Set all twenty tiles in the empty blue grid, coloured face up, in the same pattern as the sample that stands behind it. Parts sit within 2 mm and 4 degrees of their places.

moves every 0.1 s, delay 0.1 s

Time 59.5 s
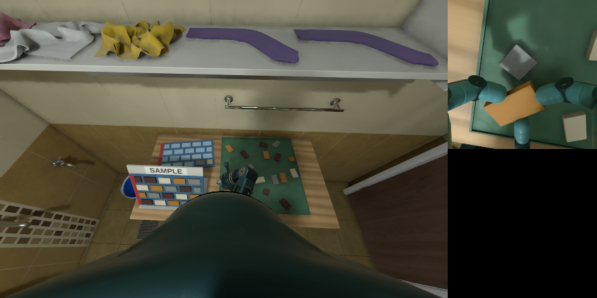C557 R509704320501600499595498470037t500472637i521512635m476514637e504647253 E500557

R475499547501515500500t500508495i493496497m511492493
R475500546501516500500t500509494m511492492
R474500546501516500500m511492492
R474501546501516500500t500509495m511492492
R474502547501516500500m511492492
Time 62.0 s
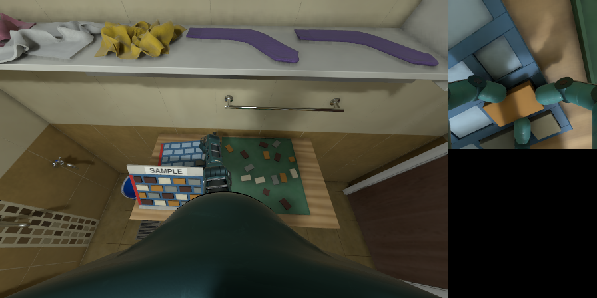C557 R477712375501600498558498419036t500472637i521512636m476514636e494627302 E500557

Ri499499500m508492494
Rm508492494
Ri499499500m508492494
R500501500t500506497i499499500m506494496
Rt500502499i499500500m502498499
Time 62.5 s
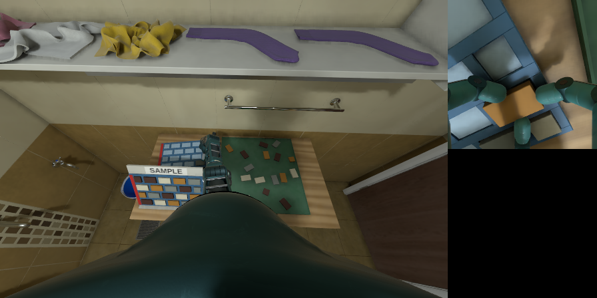C557 R477712375501600498558498419036t500472637i521512636m476514636e494627302 E500557

Rt500499500i500500499m499500500
Rt500498500i501501500m499501500
Rt500497500i502501500m498501500
Rt500498500i502501500m498501500
R500499500t500499500i503502500m499500500
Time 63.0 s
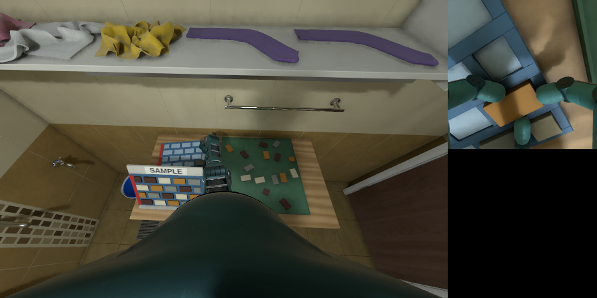C557 R477712375501600498558498419039t500470637i522513636m475514636e494627302 E500557

R500495500t500501500
R501491499t500498500i504502500m498501500
R505486497
R511484493
R521485485500499500500
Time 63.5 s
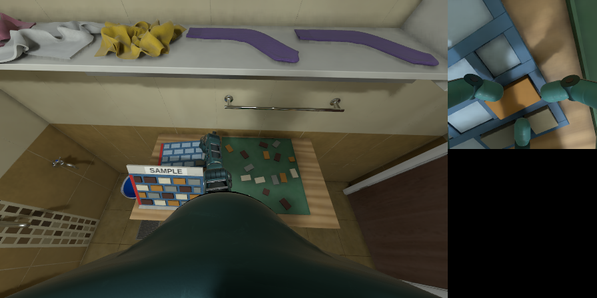C557 R478708375501600498558498419045t500468637i527515636m473515636e495629299 E500557

R531487479
R540493474500499500500
R545498471500499500500
R546501469500498500500
R546500469
